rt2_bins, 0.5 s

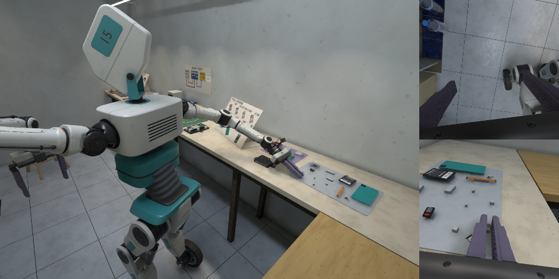R -584 -476 819, -86 28 -42, 31 95 -1, 9. L 288 328 915, 0 0 -100, 0 -100 0, 128. Base. Camera -619 566 1446, 46 -78 -42, -86 -52 2

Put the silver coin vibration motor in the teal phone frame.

0 128 129 127 128 128 128 242 128 128 128 128 128 128 0 128 128 128
